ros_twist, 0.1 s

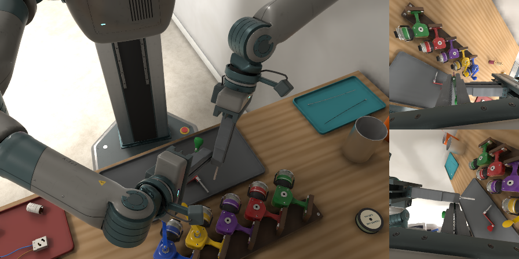R 590 94 186, -60 65 -47, 36 -31 -88, 3. L 600 123 183, 36 -30 -88, 70 -54 47, 9. Camera 985 -37 825, -58 16 -80, 26 97 0

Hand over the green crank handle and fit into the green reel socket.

right_twist: {linear: {x: 0.000, y: 0.000, z: 0.000}, angular: {x: 0.00, y: 0.00, z: 0.00}}
right_gripper: {position: 0.020}
left_twist: {linear: {x: 0.000, y: 0.000, z: 0.000}, angular: {x: 0.00, y: 0.00, z: 0.00}}
left_gripper: {position: 0.000}
